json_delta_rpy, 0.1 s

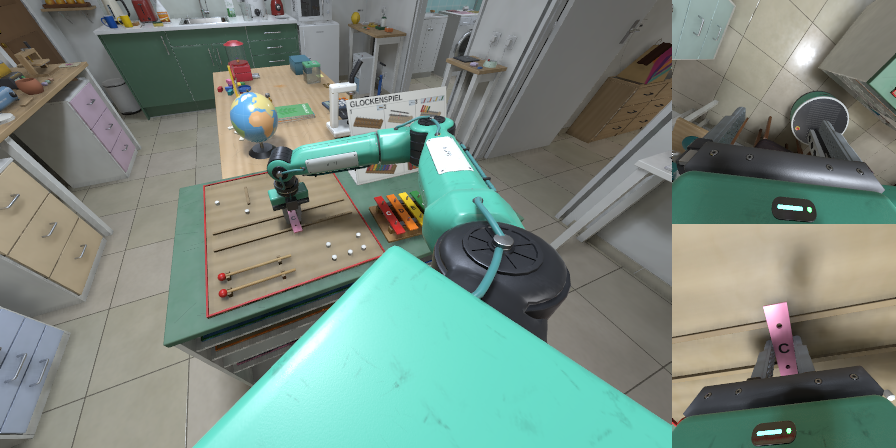R 572 -340 20, -1 0 -100, -42 -91 0, 27. L 442 446 318, 0 0 -100, 0 -100 0, 110. Base. Head -46 48. Camera 109 -57 579, 46 -48 -75, -72 -69 0

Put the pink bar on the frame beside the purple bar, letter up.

{"right": {"position": {"x": 0.1, "y": 0.4, "z": 6.0}, "grip": 0.16}}
